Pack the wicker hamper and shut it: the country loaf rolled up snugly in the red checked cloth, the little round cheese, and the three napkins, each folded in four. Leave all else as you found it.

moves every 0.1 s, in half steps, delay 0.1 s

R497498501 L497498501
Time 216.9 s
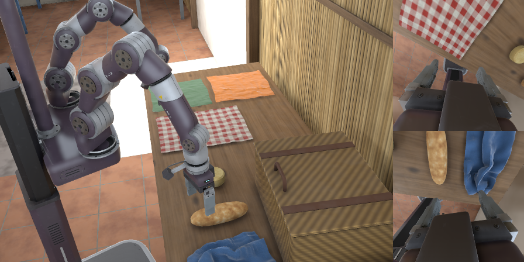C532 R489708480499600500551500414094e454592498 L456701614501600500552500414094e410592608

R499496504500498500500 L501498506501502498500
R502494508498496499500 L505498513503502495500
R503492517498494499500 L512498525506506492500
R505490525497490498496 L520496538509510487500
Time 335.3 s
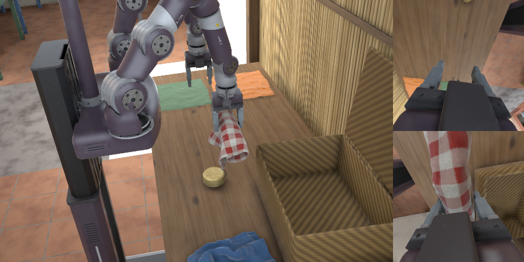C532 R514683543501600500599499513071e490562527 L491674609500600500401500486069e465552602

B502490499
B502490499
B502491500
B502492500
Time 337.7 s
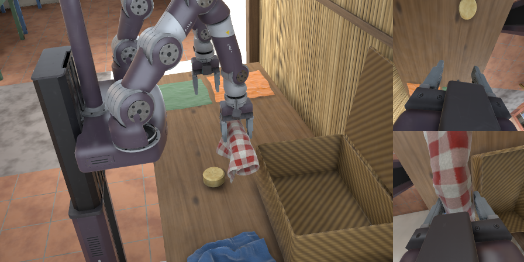C532 R520683527501600500599499513071e496562512 L498674594500600500401500486069e472552587

B502490500
B502490499
B502491499
B502491500
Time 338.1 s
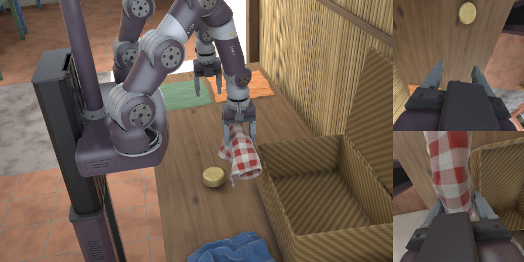C532 R522683522501600500599499513071e497562507 L500674589500600500401500486069e474552581

B502492500
B502493500
B502494500
B501495500
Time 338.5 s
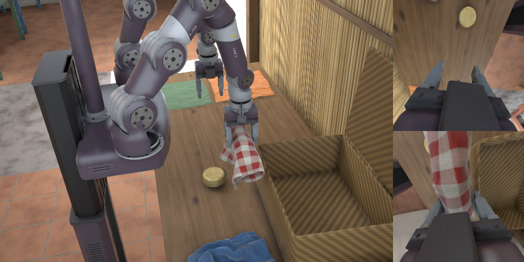C532 R523683519501600500599499513071e499562504 L501674586500600500401500486069e475552579

B501496500
B500497500
hold
B501496500
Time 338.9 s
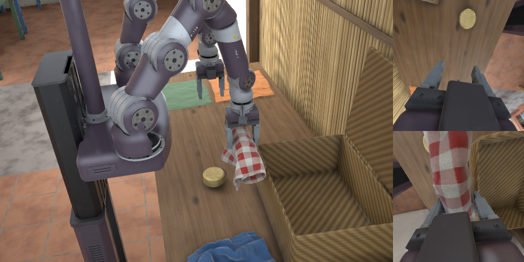C532 R524683517501600500599499513071e499562503 L501674584500600500401500486069e475552577

B503488499
B504482499
B503484499
hold
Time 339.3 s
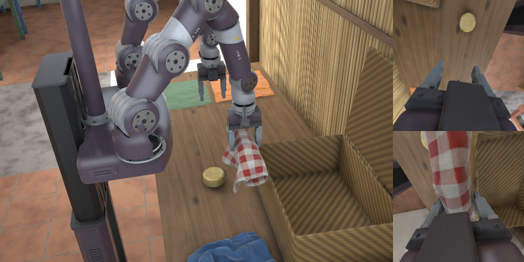C532 R526683513501600500599499513071e501562498 L503674580500600500401500487069e477552573

hold
hold
hold
hold
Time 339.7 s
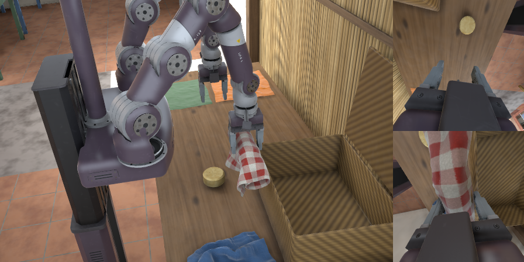C532 R526683512501600500599499513071e501562496 L503674579500600500401500487069e478552571

hold
hold
hold
hold
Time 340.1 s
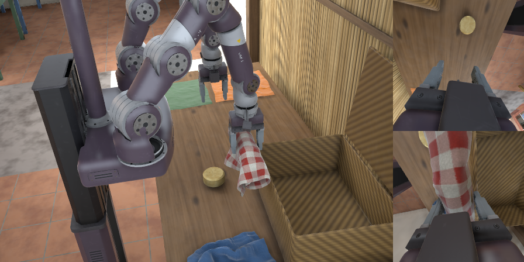C532 R526684511500600501599499512071e501562496 L504674578500600501401500487069e478552571

hold
hold
hold
hold
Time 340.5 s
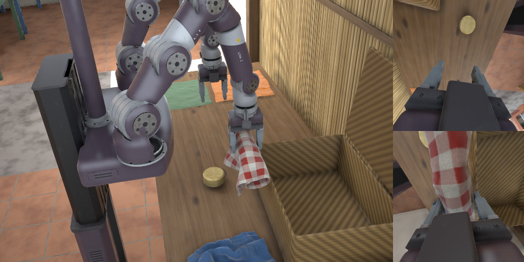C532 R526683512501600500599499513071e501562496 L504674579500600500401500487069e478552571

hold
hold
hold
hold
hold
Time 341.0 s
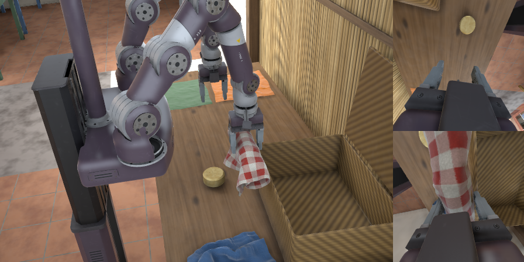C532 R526683512501600500599499513071e501562496 L504674578500600500401500487069e478552571

hold
R502498494
R507498490
R513498485
R519498479
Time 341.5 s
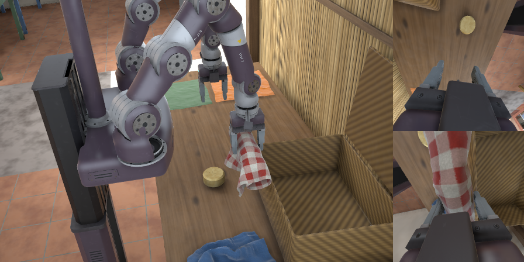C532 R528684510500600500599500512071e503562495 L504674578500600500401500487069e478552571

R527498475
R532496471500502500500
R536496466
R538498466
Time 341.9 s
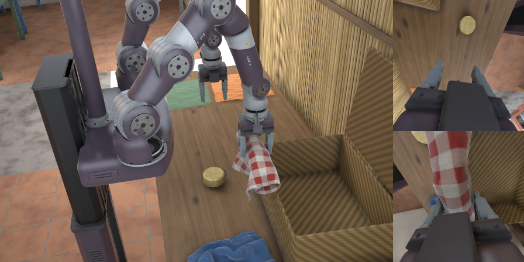C532 R534683505500600501599500512071e505563492 L504674578500600500401500487069e478552571

R538498466
R541498465
R542498468498500499500
R540498470
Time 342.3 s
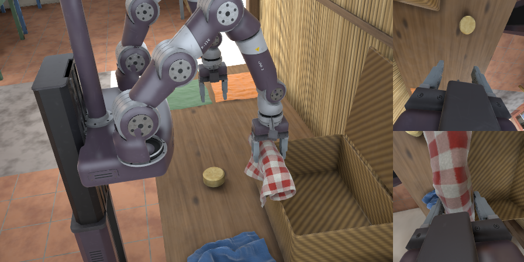C532 R543684498500600501599500512071e509565487 L504674578500600500401500487069e478552571

R537498475
R536500479
R536504479
R538506480
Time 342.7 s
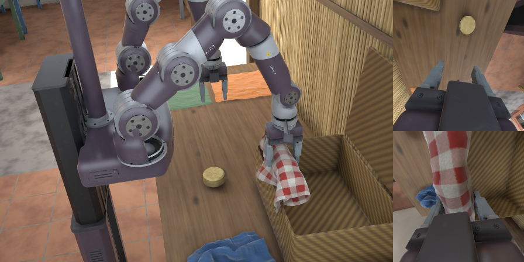C532 R553685492500600500599500512071e515569483 L504674578500600500401500487069e478552571

R540508481
R540512484
R541516487
R538518487
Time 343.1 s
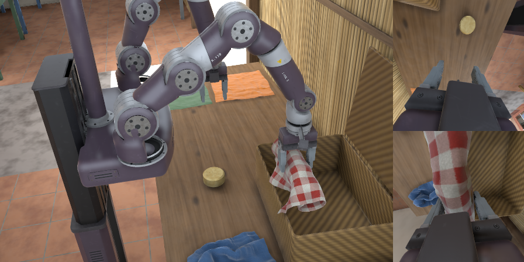C532 R561687489500600500599500512071e518573481 L504674578500600500401500487069e478552571

R537518489
R533520494
R533522498
R530524502
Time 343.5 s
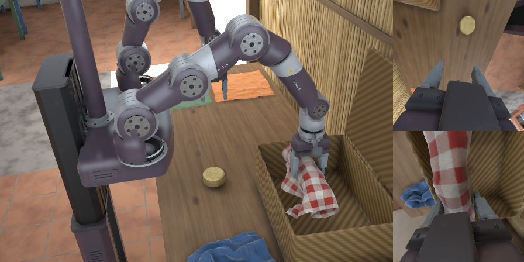C532 R570693487500600500599500512071e525582480 L504673578500600500401500487069e478552571

R528526502
R528530502
R528534502
R527536504
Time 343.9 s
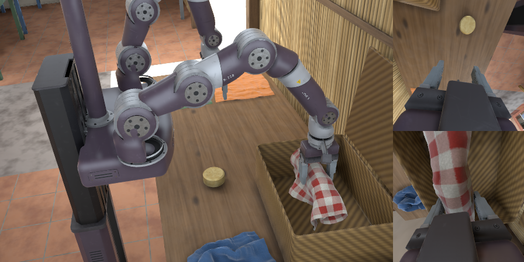C532 R577700488500600500599500512071e529592480 L504674578500600500401500487069e478552571

R524538504
R522538503
R519536501
R514536500
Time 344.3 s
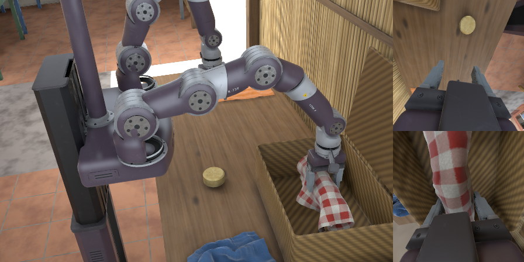C532 R582709489500600500599500512071e532603481 L504674578500600500401500487069e478552571

R512534501
R509532501
R506532502
R506532502
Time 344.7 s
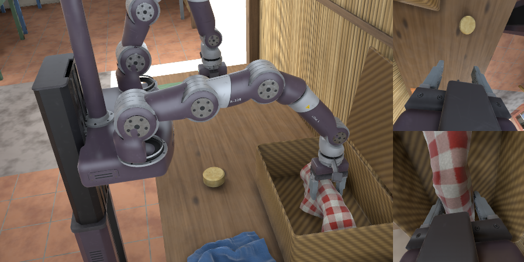C532 R584716489500600500599500512071e533610481 L504673578500600500401500487069e478552571

R507530500
R506530499
R503530499
R502528501
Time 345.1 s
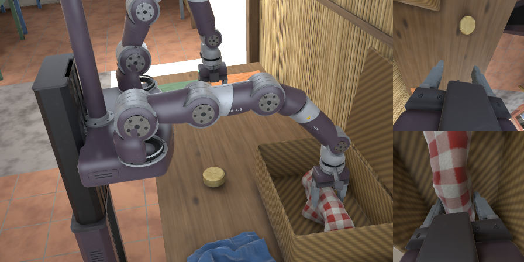C532 R586724489500600500599500512071e534620481 L504674578500600500401500487069e478552571

R500524500
R498520499
R494518498
R488518499
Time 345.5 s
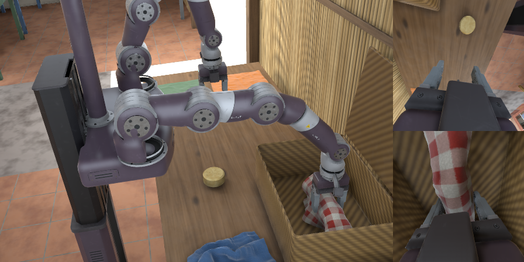C532 R586730489500600500599500512071e534626481 L504674578500600500401500487069e478552571

R484514499
R480514498
R478512497
R475512497
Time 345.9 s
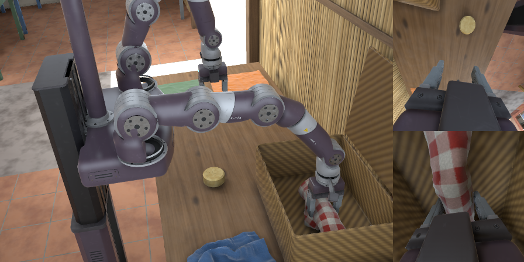C532 R583733489500600500599500512071e534626481 L504674578500600500401500487069e478552571

R475512497
R478510497
R478508497
R475508497
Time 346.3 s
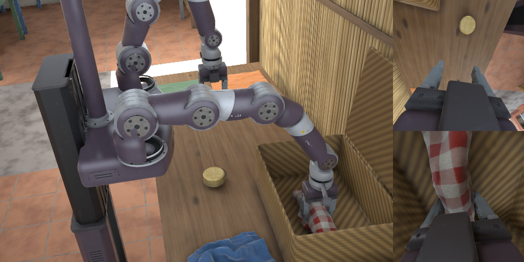C532 R578736488500600500599500512071e534625481 L504674578500600500401500487069e478552571

R475508497
R475506497
R475506497
R477506498
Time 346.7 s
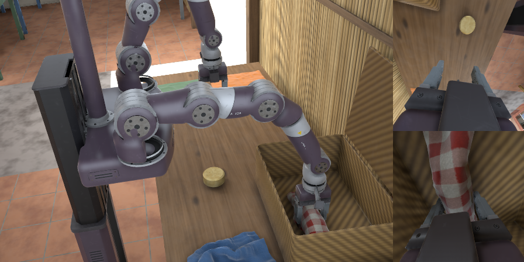C532 R573739488500600500599500512071e534623481 L504674578500600500401500487069e478552571

R478504497
R478504497
R481504496
R480504498
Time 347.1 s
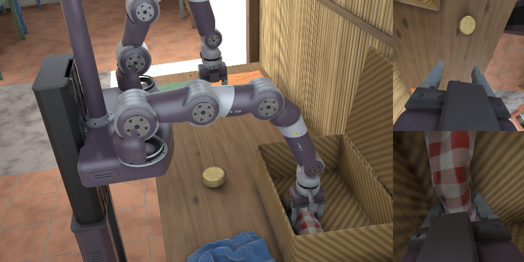C532 R568740487500600500599500512071e534622481 L504674578500600500401500487069e478552571

R481502499
R482502497
R487500498
R491500499
